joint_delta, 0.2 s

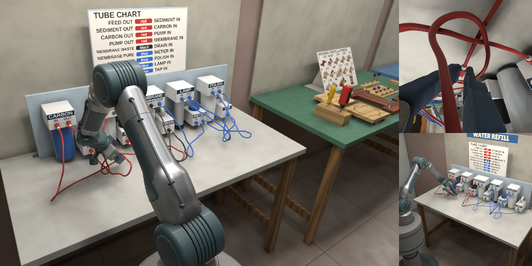R joints -19 40 100 -63 37 138, 679 76 67, 45 -42 -79, 86 44 26, 11. Torso joints 96. Base. Camera -420 190 796, 80 -35 -49, -37 -93 6

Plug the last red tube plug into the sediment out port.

R528432550507424324498 B500500500
